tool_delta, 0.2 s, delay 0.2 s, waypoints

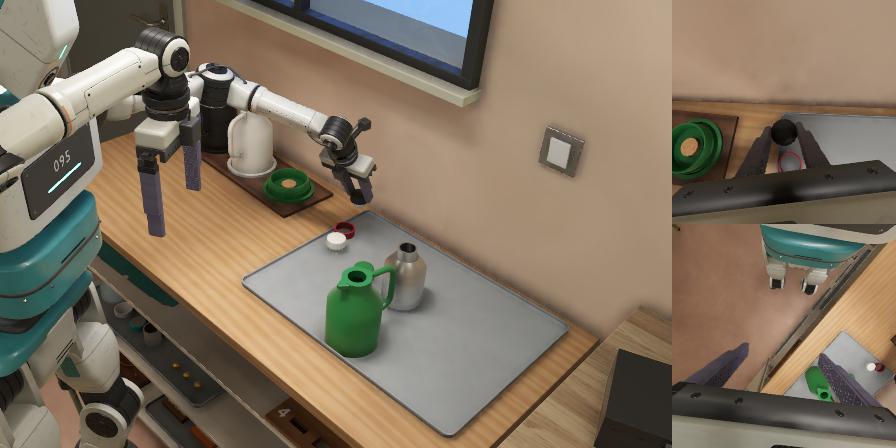R -224 673 985, 0 100 0, 25 0 97, 128. L 113 1012 1567, 28 87 40, 83 -1 -56, 44. Base. Camera 1107, 3 58 82, 100 -5 0

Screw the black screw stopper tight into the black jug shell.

R500500500500500500500 L524360435514499476491 B500500500
